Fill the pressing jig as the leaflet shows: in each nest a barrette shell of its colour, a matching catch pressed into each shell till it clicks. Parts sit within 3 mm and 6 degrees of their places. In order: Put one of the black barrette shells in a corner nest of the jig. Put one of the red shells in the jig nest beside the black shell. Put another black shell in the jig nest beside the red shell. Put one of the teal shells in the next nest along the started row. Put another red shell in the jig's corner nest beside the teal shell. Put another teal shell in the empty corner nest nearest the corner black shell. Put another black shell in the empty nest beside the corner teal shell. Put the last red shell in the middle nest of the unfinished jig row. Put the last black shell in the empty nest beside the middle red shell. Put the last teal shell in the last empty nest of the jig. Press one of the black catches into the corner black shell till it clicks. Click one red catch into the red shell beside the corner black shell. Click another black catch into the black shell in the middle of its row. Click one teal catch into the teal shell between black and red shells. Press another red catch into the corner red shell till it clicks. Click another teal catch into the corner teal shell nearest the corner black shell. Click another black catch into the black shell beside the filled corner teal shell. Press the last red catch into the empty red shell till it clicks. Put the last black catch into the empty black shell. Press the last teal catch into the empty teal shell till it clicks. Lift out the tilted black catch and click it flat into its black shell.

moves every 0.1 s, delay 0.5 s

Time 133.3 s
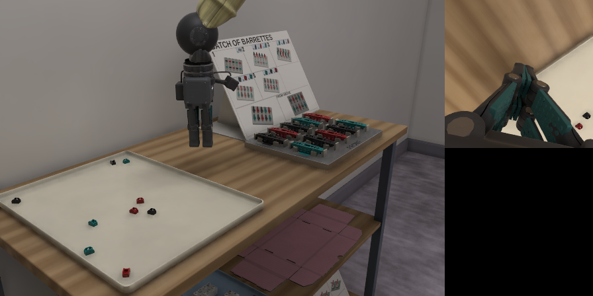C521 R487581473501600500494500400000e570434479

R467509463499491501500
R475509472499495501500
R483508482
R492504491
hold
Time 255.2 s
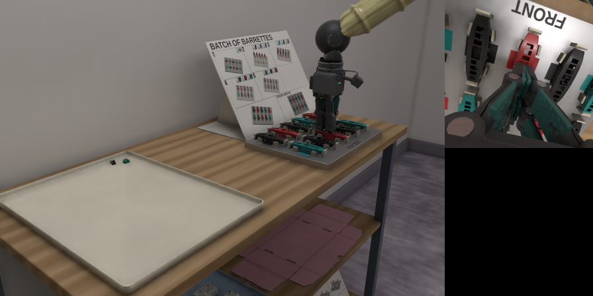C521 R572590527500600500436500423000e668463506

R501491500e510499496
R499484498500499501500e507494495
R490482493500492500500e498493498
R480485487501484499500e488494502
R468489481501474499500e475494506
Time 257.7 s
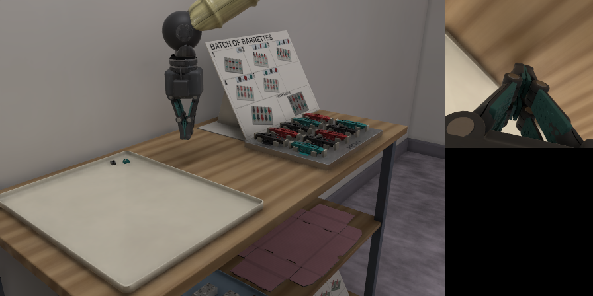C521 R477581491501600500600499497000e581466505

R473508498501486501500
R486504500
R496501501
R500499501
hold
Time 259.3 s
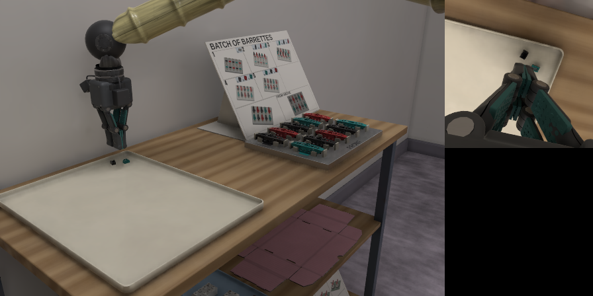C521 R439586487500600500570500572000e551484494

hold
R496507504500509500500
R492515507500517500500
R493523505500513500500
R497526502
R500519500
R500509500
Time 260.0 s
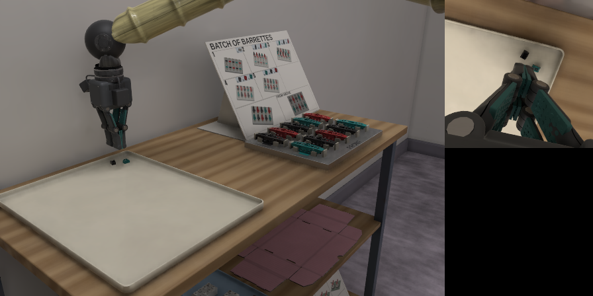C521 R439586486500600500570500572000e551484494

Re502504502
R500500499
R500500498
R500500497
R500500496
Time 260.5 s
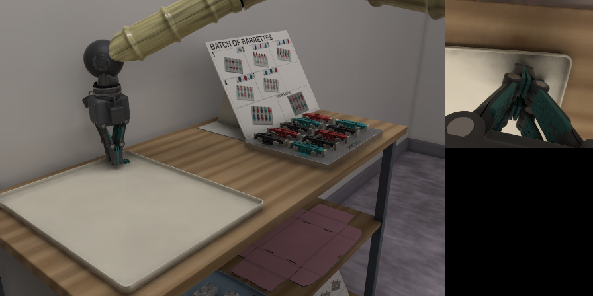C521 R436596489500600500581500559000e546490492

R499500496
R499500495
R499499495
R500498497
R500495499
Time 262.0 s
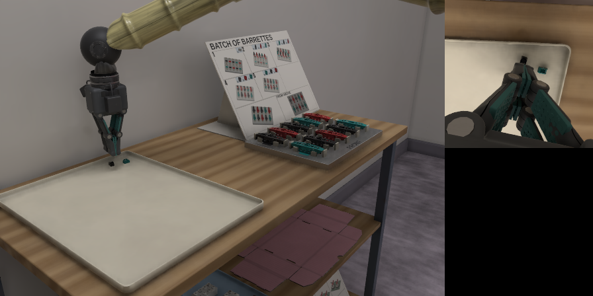C521 R436588485500600500582500557000e547485491

hold
R498507503500499500518
R496515507
R497524505
R499526502
R500519500
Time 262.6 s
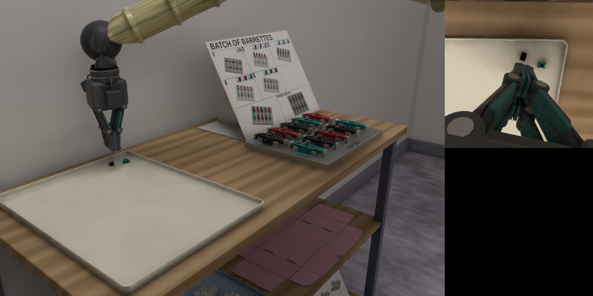C521 R437586484500600500584500555000e548483492

R500509500
R500503499
Re501505502
R500501500
hold
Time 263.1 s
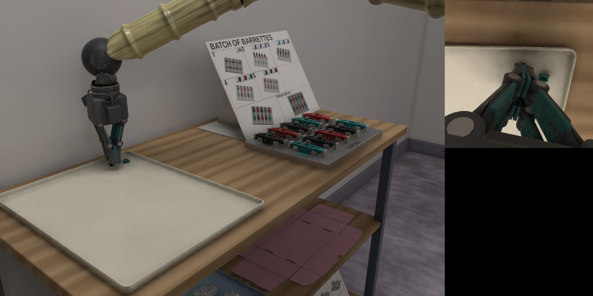C521 R436596486500600500583500555000e546488491

hold
hold
hold
hold
R500500500500499500482
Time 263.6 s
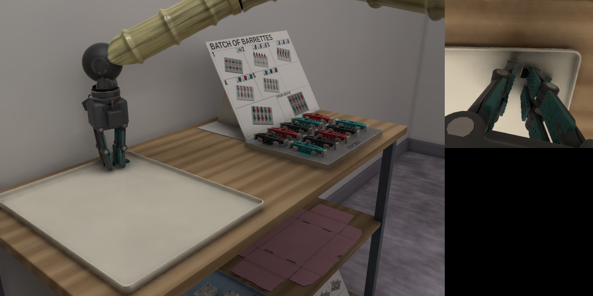C521 R436598486500600500583500555018e546490491

hold
R500500499500500500500
hold
R500494500
R500483500
R506474500500504500500
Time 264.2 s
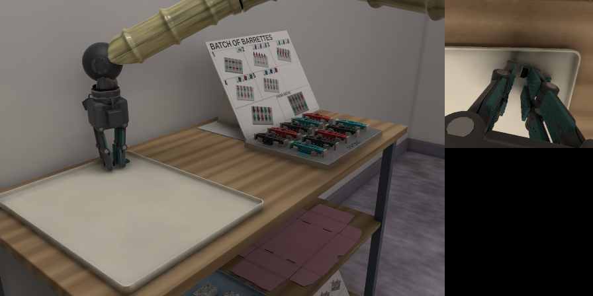C521 R436597486500600500583500556017e546490491

R517471500500511500500
R531472501500520500500e529471513
R545477502499528500500e540469518
R555485504499533499500e544469518
R561493506499535499500e547471517
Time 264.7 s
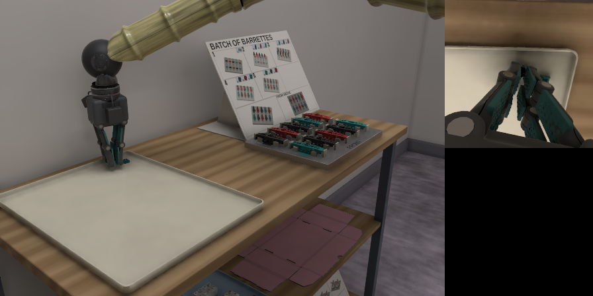C521 R436594486500600500583500556008e546488491

R564499508499535499500e548475516
R564500510499535499500e548477514
R564500512499535499500e549479512
R563501513500535499500e550482511
R563500515500535499500e552484509
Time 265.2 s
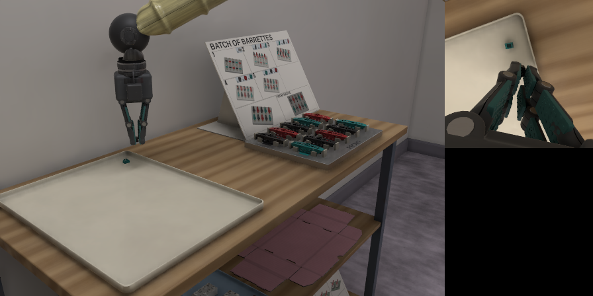C521 R451582487499600500597501525008e563472498

R563500517500535499500e553485507
R562500518499535499500e553487505
R561500520499535499500e553490504
R560500522500534499500e554494503
R560500524500535499500e556496501
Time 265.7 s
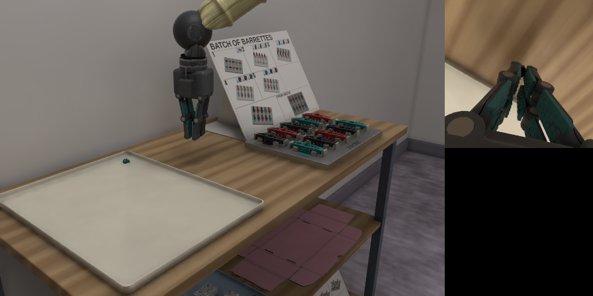C521 R488581493499600500589501455008e590460506

R559500526500535499500e556499499
R558500528500535499500e555501497
R558500530500535499500e556503495
R557500531500535499500e554505493
R557500532500535499500e552506491
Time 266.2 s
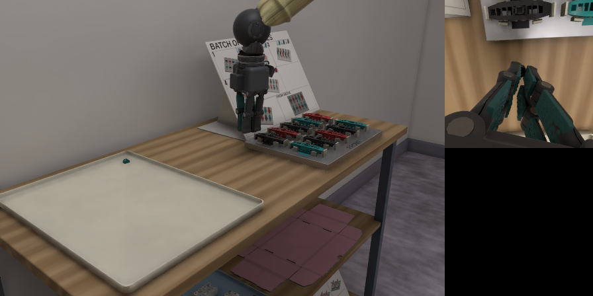C521 R521581503499600500544500410008e620454509

R556500533500535499500e549505489
R552501533500531498500e542504489
R547505531501524498500e528501490
R538507527501516498500e510488490
R529506521e497480491
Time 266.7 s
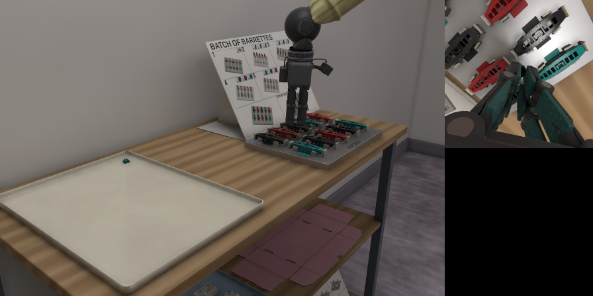C521 R550581516499600500488499401008e652456507

R518503513501502499500e493482493
R508501505e496491497
Re498497499
hold
hold
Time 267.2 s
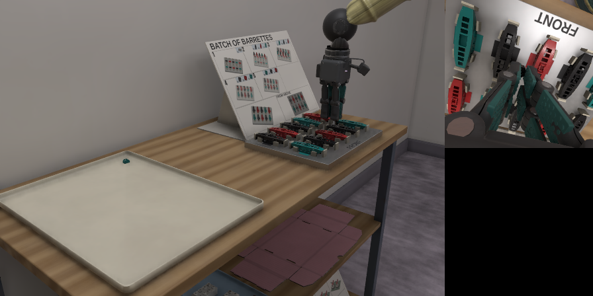C521 R578583534499600499437499423008e672457502

R498499500
hold
R499499499
hold
hold
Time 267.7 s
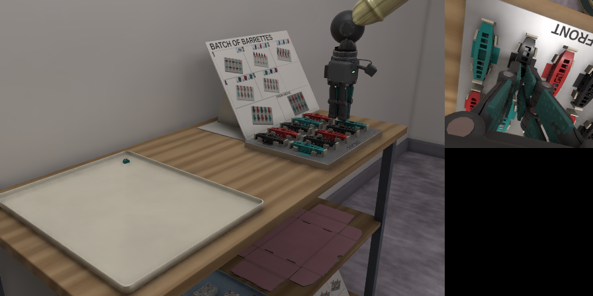C521 R584585538500600500435500424008e671452500

hold
hold
R500499499
R500499498
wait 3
R499505501e494499502
R499511501500499500500e488498504
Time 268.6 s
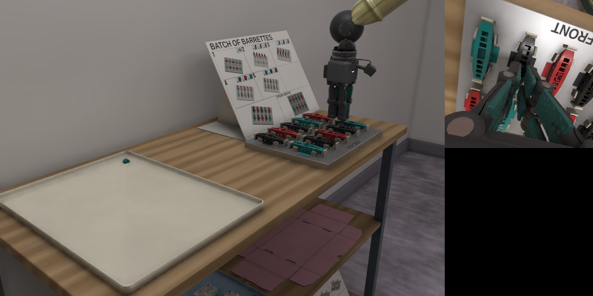C521 R583584538500600500435500424008e670452500

R499512501e486496503
R499508500e487495501
R500504499e492495500
R500502499
R500503499
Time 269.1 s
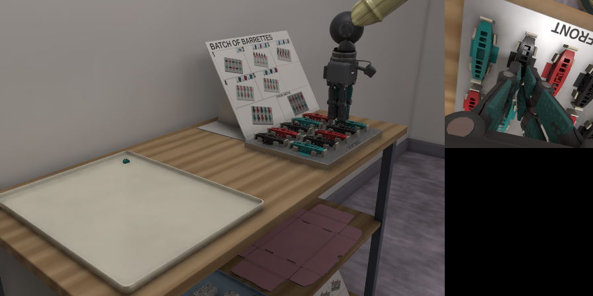C521 R583586538500600500435500424008e669452500

R500504500
hold
hold
R500502500
R500501500
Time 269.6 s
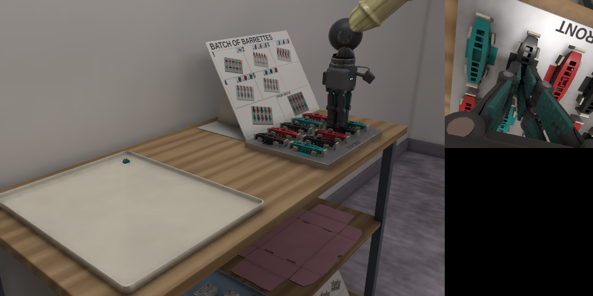C521 R583589538500600500436500423008e664450501

R499500499
hold
R500501499
R501501499
hold
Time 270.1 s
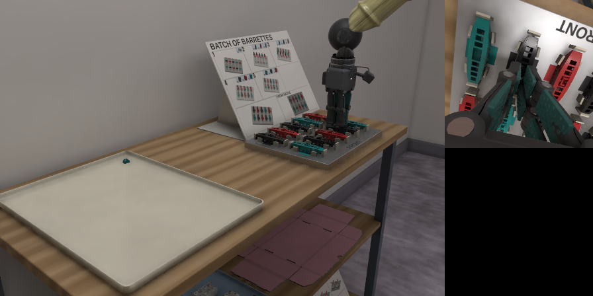C521 R583589538500600500436500423008e663450501

R501501499
R501501500
R501501501
R500501501
hold
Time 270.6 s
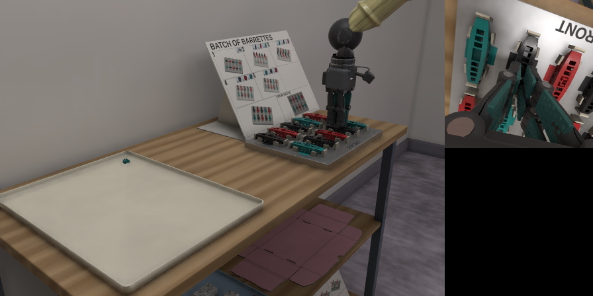C521 R583589538500600500436500423008e663450501

R499501500
R499501499
R499503499
R500504499
hold
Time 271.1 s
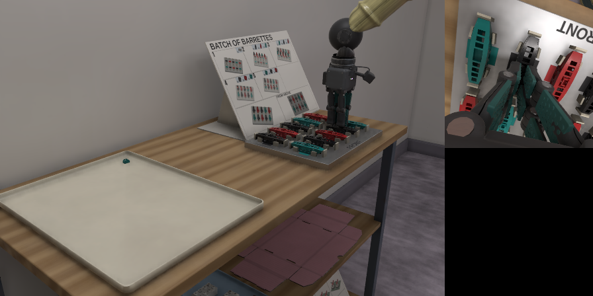C521 R583589538500600500436500423008e664450501

R500504499
hold
hold
R499502500
R499501500
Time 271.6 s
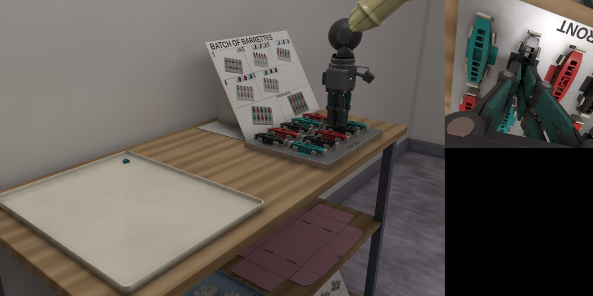C521 R583589538500600501436501423008e663449501

R498500499
hold
R499501498
R500501497
R501501498
R502501499
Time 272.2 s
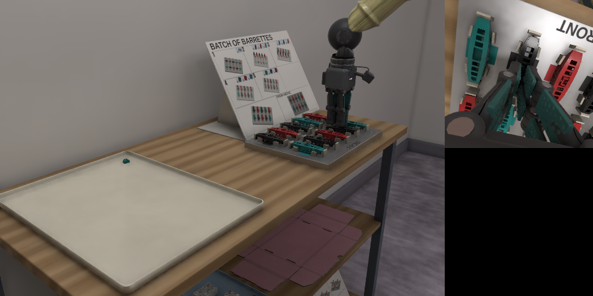C521 R583589538500600500436500423008e663449501

R502501499e506504500
R502501499e505504501
R502501500e502502501
R501501501e501501500
R500500502e500501500
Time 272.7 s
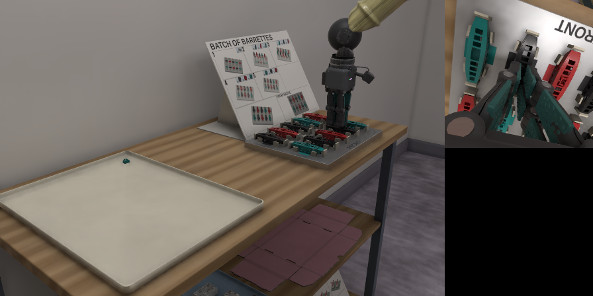C521 R582589538500600501436500423008e663449501

R499499501
R498499501
R498500500
R498499500
R497499499
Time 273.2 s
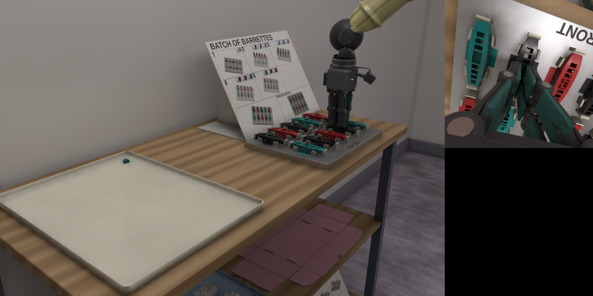C521 R583590538500600500436500423008e664450501

R498501499
R500502499
R500502499
hold
hold
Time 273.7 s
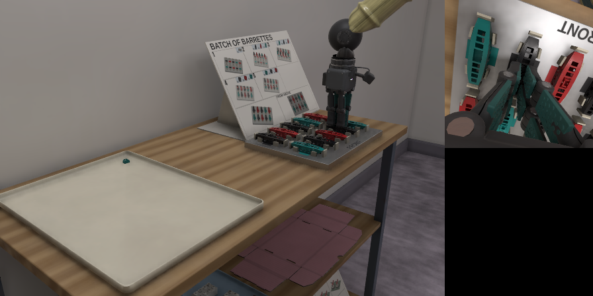C521 R583590538500600500436500423008e664450501

R500500500500500500510
R500500500500500500507
hold
hold
R499500499
